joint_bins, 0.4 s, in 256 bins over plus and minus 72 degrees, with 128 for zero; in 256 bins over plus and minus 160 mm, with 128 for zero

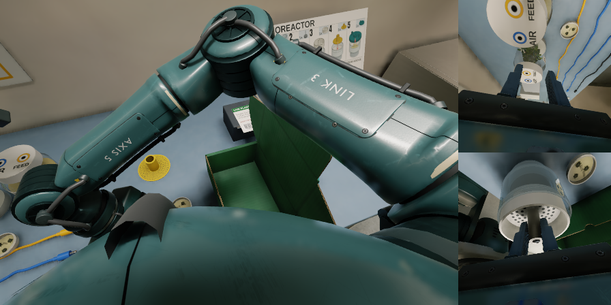R joints 92 -18 -111 89 -72 90 36, 245 74 980, -17 -41 -90, 92 -39 0, 20. L joints 115 57 -124 101 -104 89 -59, 481 408 1082, 9 47 -88, -98 20 0, 40. Torso joints 496. Base. Head -18 54. Camera 99 -23 1414, 56 -18 -80, -31 -95 0

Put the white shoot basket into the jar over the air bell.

119 127 123 123 120 126 127 0 128 128 128 128 128 128 128 94 128 128 128 128 128 128
